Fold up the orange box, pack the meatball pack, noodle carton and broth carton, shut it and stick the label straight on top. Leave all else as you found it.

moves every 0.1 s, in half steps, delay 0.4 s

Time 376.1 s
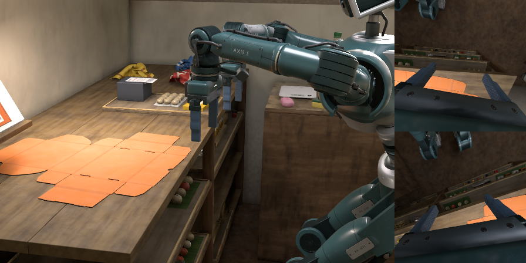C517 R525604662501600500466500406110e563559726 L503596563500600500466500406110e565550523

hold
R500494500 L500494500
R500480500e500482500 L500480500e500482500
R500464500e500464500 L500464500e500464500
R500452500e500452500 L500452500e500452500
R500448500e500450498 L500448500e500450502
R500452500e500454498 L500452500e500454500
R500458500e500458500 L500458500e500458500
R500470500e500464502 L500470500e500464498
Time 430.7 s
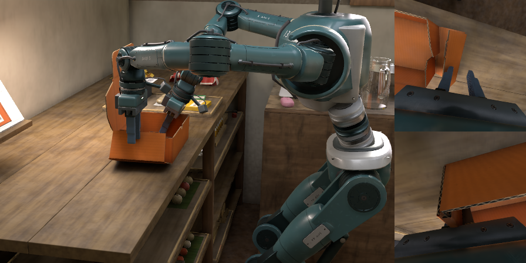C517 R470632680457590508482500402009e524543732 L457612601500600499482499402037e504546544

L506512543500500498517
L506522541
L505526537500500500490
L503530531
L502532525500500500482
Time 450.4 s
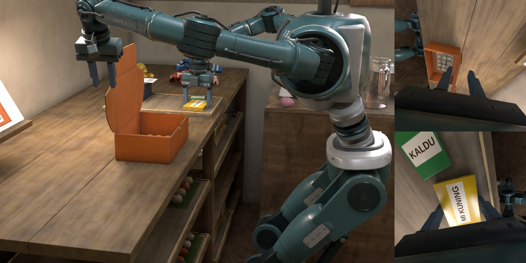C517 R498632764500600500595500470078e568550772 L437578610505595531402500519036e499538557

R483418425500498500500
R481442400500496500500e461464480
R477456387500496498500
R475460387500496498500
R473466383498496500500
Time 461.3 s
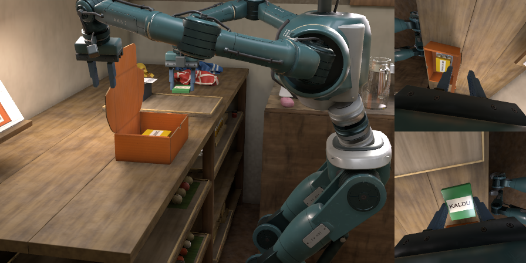C517 R484607719501600501599499486059e547536758 L437578610505595530402500519036e499538557

R467502368e443506396
R467504370498502502500e450512391
R466510374500504502500e458518387
R470516390e467528396
R475520413e479528414
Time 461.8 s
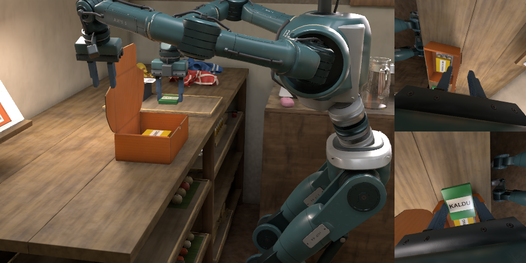C517 R475608684501600501599499483059e527535735 L437578610506595530402500519036e499538557

R485516453e491516452
R494506487
R498500502498500500500
hold
hold
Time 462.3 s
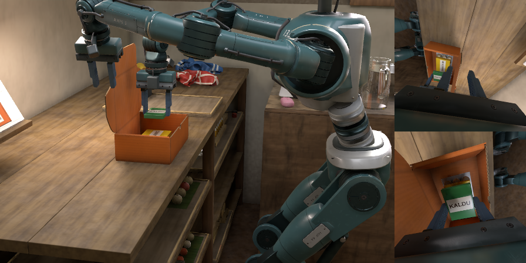C517 R467611653501600501598500481059e517541707 L437578609505595530402500519036e499538557

R500524500
R498548498
R499554496
R499542496
R498530498
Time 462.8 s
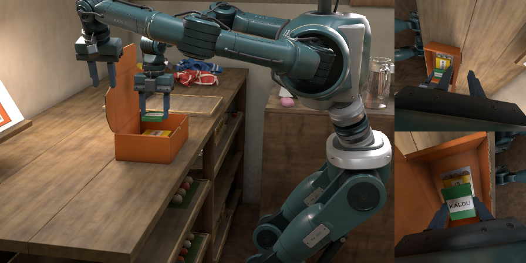C517 R466612651500600500598499481059e517542705 L437578610506595531402500519036e499538557

R500522498
R500512498
hold
hold
R500500500500500500513
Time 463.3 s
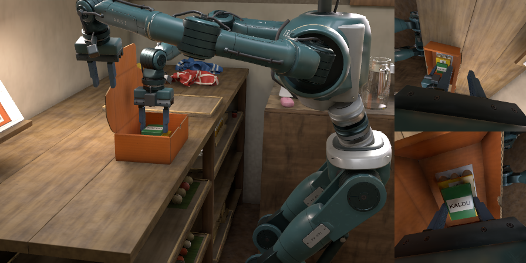C517 R466623650501600500598499481059e516548703 L437578610505595531402500519036e499538557

hold
hold
hold
R500496500
R500478500
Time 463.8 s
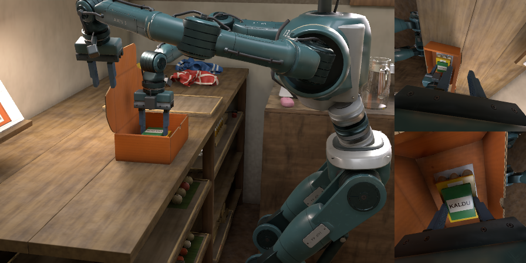C517 R466624650500600500598500481060e515549703 L437578610505595531402500519036e499538557

R501456504e503468505
R509434522
R514420543498500502464
R513424563485500504500
R508438578471500506500e538474625
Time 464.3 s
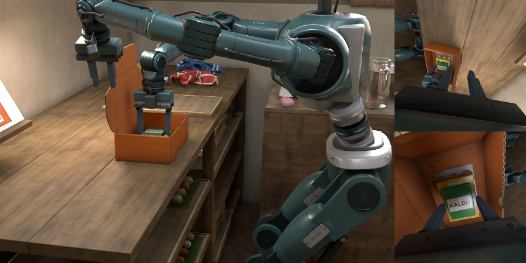C517 R466622650500600500598500481072e516548703 L437578610506595531402500519036e499538557

R505450588463500506500e548492635
R503458589460498508500e557512630
R502460591460498508500e563524619
R502460591460498508500e567532605
R500460591460500508500e567532589
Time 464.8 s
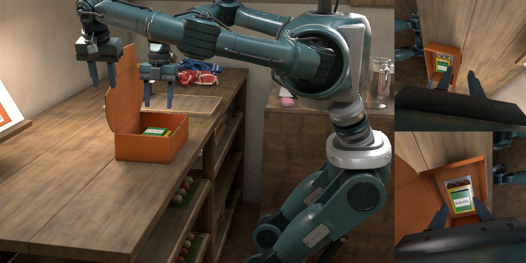C517 R469604662497599489598501481053e521537722 L437578609506595531402500519036e499538557

R496460590460500508500
R477462584465500507500
R455466570473500506500
R437476541483500504500
R433486516
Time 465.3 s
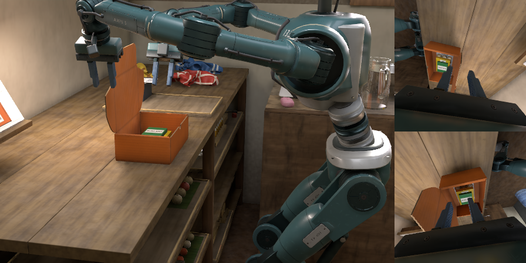C517 R469593686490588454598502481036e538543752 L437578610506595531402500519036e499538557

R455496501
hold
R500500500502500500500
hold
hold
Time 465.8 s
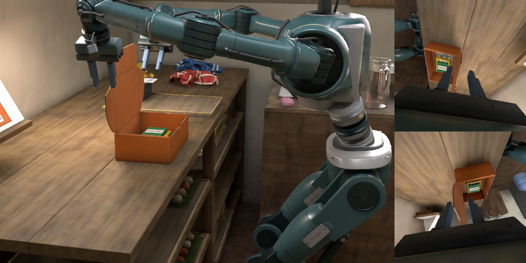C517 R458586702486576437598502481036e538550754 L437578610505595530402500519036e499538557

R495524479501500496497 L503530509500500500497
R494546461499500494480e481510481 L508558517500500498480
R492552456 L506566517
R495540467500500500476 L504550515500500500476
R499524480 L504528511
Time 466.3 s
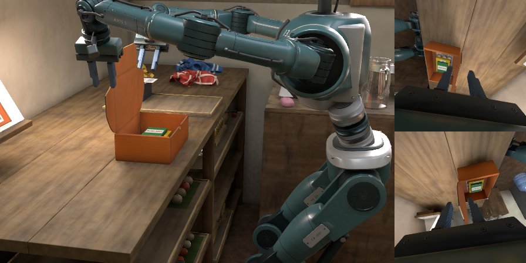C517 R456586701486577437598502481036e537549752 L437578610505595531402500519036e499538557

hold
hold
R501504496500504500500 L500502500500496500500
R509504495500522500500 L508502499500476500500
R518504491500544500500 L518502499500454500500e520488463
